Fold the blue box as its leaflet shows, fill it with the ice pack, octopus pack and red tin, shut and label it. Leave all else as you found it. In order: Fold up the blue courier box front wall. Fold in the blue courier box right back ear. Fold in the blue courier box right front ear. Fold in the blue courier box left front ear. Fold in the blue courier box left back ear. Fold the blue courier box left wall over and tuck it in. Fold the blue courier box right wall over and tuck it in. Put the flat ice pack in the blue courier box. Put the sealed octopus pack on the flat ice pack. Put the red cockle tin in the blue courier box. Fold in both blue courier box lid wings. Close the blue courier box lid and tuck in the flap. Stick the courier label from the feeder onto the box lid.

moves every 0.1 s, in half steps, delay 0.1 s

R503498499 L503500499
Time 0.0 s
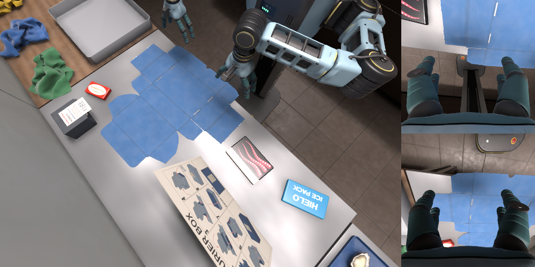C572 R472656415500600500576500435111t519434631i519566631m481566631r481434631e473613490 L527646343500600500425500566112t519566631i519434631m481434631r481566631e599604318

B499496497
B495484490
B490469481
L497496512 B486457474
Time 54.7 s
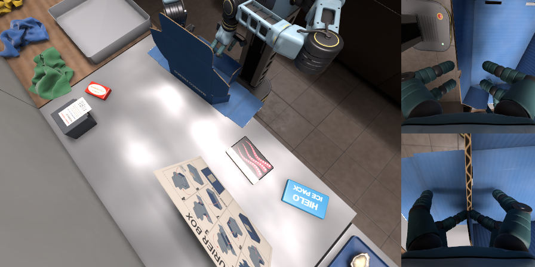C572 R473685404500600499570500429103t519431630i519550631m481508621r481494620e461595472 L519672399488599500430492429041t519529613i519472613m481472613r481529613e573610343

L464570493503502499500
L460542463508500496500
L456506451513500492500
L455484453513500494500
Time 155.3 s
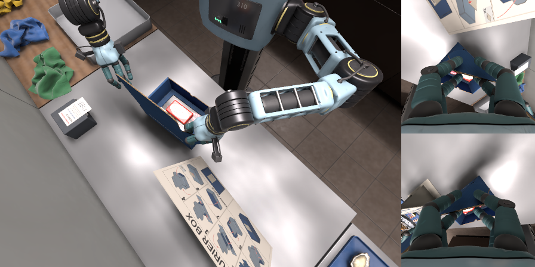C572 R431639342511593464500536593018t519482631i519517631m481518631r481482631e416602437 L494640292463593501410464474018t518518631i519483631m481482631r481518631e588600312

R540498508498596496500 L495498540503402502500
R540498501498596496500i500502500 L489498538503402502500
R539498495498596496500e518462462 L486500536502402504500i500497501r500502500
R538500490498596496500e524456449 L482500531502402504500
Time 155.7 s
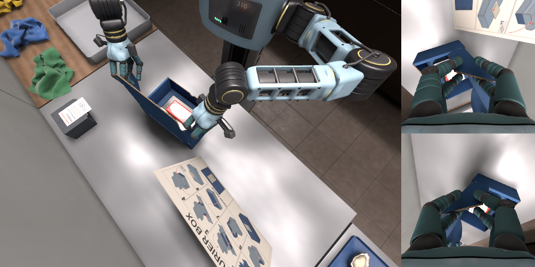C572 R437639343493592462547536580018t519482631i519517631m481518631r481482630e418597435 L493639298466593483436464432018t518518631i519483631m481482631r481517631e587593314

R538500487498596496500i500503501 L478500529502404504500
R534500482498594496500r500499501 L478500522502410504500i500496501
R529500478498590496500 L479500517502420504500r500504500
R522500481497578498500 L482500512502438504500
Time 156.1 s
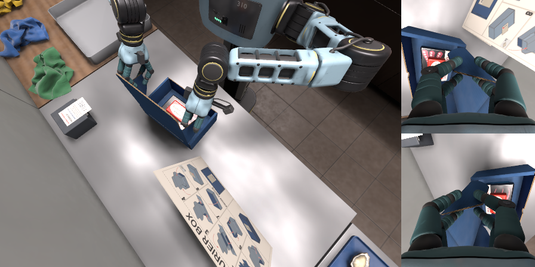C572 R443639341477592469580536547019t519482631i519518631m481518631r481484630e423590425 L489640302477592469476464410019t518518631i519482631m481482631r481515630e577588316

R517500485497562498500i500502500 L489500509502456504500r500506501
R510500492498540499500r500496502 L498500503502478504500r500507502
R506500499499518497500 L506500499501496503500r500508502
R498500506501496498500r500495502 L513500492501518503500r500509502e525504495
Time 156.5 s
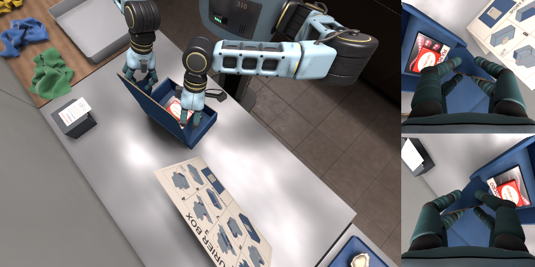C572 R445639338468592477591536520020t519482631i519519631m481518631r481485630e427588418 L487640304483592465497464407020t518518631i519481631m481482631r481514630e573586317

R492500512501474498500r500494502 L519500489500536500500
R486500517501454498500 L523500484500554500500r500510502
R479502520502436501500r500494501 L525500481499566497500r500511503
R475502519502424501500i500501500r500493501 L526500476499574497500r500511503
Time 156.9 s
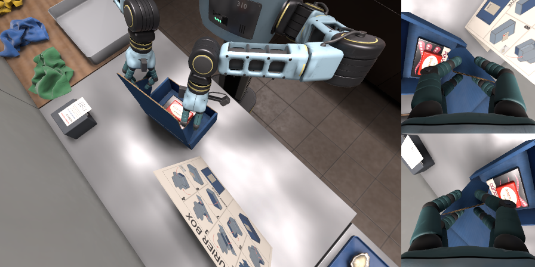C572 R444639339472592473587536533020t519482631i519519631m481518631r481484631e423590423 L489640302477592469477463410020t518518631i519481631m481482631r481515630e580588316

R471502519502418504500i500500501 L524500475497578498500i500498500
R472500517504416505500i500501501e474530557 L521500476495578497500r500509502
R473500515503416507500e481526550 L518500476495576497500
R478498512503422509500r500499500 L515498481492572494500r500504500
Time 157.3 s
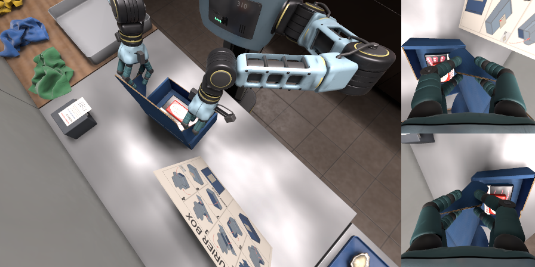C572 R440639342484592464563537568020t519482631i519518631m481518631r481478632e419595433 L492640299468592479441463428021t518518631i519481631m481482631r481523632e587594314

R483496508504426512500r500502500 L512496486489568495500r500501500
R487494506504430515500i500499500r500504500 L507494490486566496500i500501500r500496499
R489496505503434517500r500504499 L506496492486562496500r500493499
R492496504503442514500 L504496493486554496500i500502500e501504498
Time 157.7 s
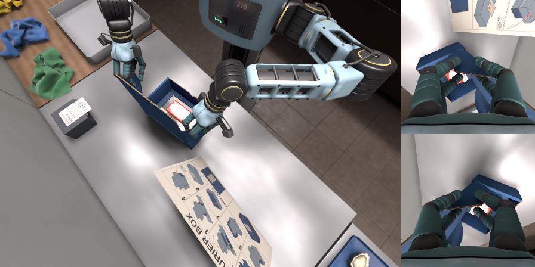C572 R437639343493592462528538588020t519482631i519519632m481518631r481480632e418598436 L494639297464592486418462457021t518518631i519480631m481482631r481524632e589597313

R493496503501452513500 L504496493489544495500r500495499
R495498504 L504498498492528497500
R498498503499484504500 L503498499
hold
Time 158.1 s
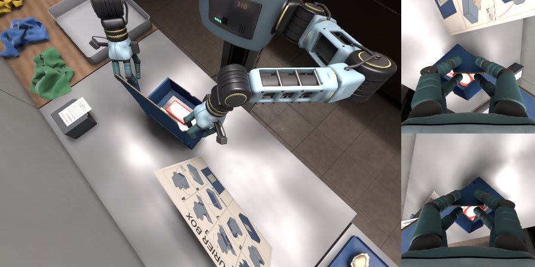C572 R436639343497592462504538592019t519482631i519518632m481518631r481482631e417599437 L494639296463592490410462479020t518518631i519482631m481482631r481519631e590597313

hold
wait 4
R504500501 L504500501
hold
hold
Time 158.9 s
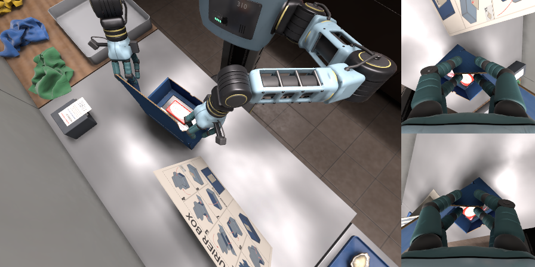C572 R436639343497592462502539592019t519482631i519518632m481518631r481482631e417599437 L494639295463592489410462480020t518518631i519482631m481482631r481518631e590597313

hold
hold
R503474509t500494500i500506500m500505500r500494500 L513474502t500506500i500494500m500494500r500506500
R503450517501500498500t500484500i500516500m500516500r500484500 L522450503t500516500i500484500m500484500r500516500
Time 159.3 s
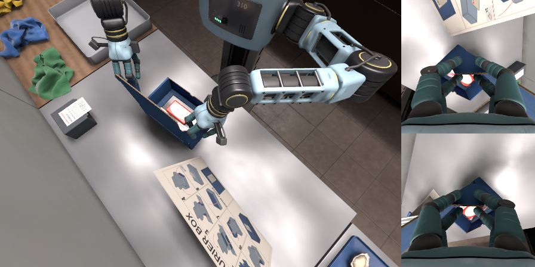C572 R436638343497592462502538592021t519481631i519519632m481519631r481481631e417599437 L495639295463592490410462480021t518519631i519481631m481481631r481519631e590597313

R500434529501502488500 L524430511496490507500
R494438534499504476500 L518426524493480514500
R479460534497506457500 L503438538486464524500
R464486529498508441500i500502499 L489452548482452534500
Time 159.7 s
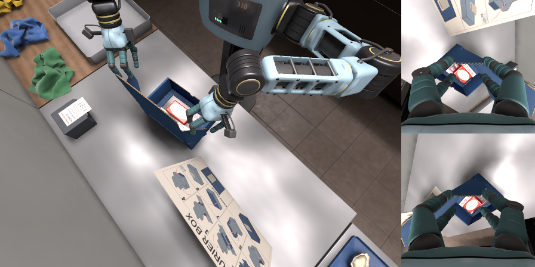C572 R436629348506592461508538592050t519466631i519533632m481533631r481467631e417599441 L498628298459589483414456474050t518534631i519467631m481467631r481533631e595594315

R452504514496510430500 L476464551478444540500
R448514502497512426500 L467470550477442542500
R448516492495512425500 L459474547476442544500
R449516490495512425500 L454474547477444542500e448452513
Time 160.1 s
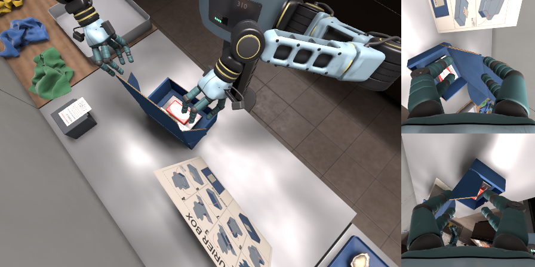C572 R429630349539582459527533591051t519466631i519534631m481534631r481466631e415606445 L493622304450576457437435458051t518534631i519466631m481466631r481534631e595590317

R449518490495512425500 L442460555481454535500e423442518
R452520492495512425500 L428444560487466527500e403436526
R466530489495512425500 L409436560492480516500
R486540486496512427500 L395438550
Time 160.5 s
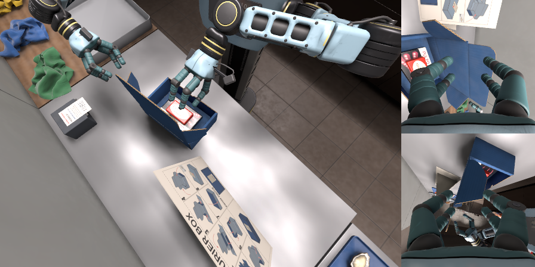C572 R422633347566559454544520588051t519466631i519534631m481534631r481466631e414612443 L482615313450563440459422453051t518534631i519466631m481466631r481534631e582580321

R499548483496512430500 L383458516
R508548481497512433500e501548488 L386486484
R510542485497510443500 L412522470496500507500
R511532488498508456500 L446550473491500511500
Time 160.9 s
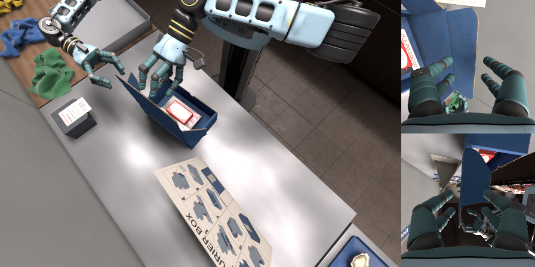C572 R422640344580531448553503584051t519466631i519534631m481534631r481466631e414620441 L464611313451562439460421452051t518534631i519466631m481466631r481534631e565578324

R509520494499504473500 L478560483486500514500
L496556492482502517500
L506540499478502519500
L507526504474502521500e499504497
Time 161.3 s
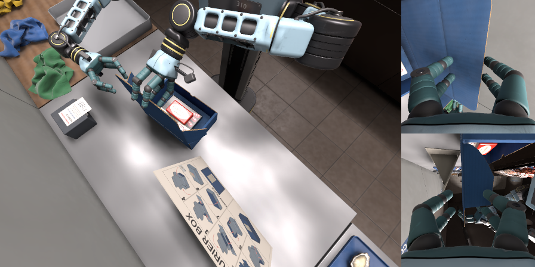C572 R423642343582521447555497583051t519466631i519534631m481534631r481466631e414623440 L460619311446552434467414460051t518534631i519466631m481466631r481534631e562581323

L508514506473500523500
L507508507472500524500
L509508508472500524500r500499500
R503498499 L509508508470500523500
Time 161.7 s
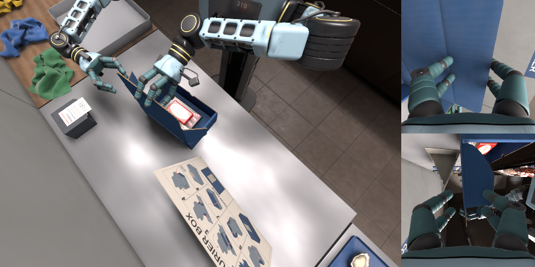C572 R423642343582520447555497583051t519466631i519534631m481534631r481466631e414623440 L461621312440534427479406474053t518535631i519466631m481466631r481536631e562582323

L509510508471500522500
L509510508471500522500t500498500r500497500
L509510508472500524500t500497500i500504500m500504500r500495500
L511510509472500524500t500493499i500510499m500509499r500489499e472514503
